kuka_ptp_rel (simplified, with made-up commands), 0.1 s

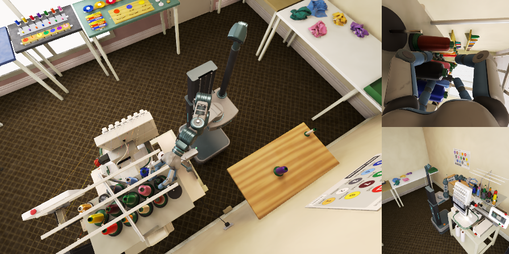R joints 80 -36 -3 81 26 27 40, 362 -620 408, 36 -89 -27, -58 -44 68, 75, tips 0 -52 157, 43 0 156, 0 43 156, -49 0 157. Torso joints 592. Base. Camera 525 -544 1338, -31 21 -93, 54 84 1

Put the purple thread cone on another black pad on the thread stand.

PTP_REL {A1 0.05, A2 -0.02, A3 -0.02, A4 0.12, A5 -0.05, A6 -0.09, A7 0.05}
GRIP(75.7)
SET_middle({middle_x 0.0, middle_y 1.3, middle_z -0.1})
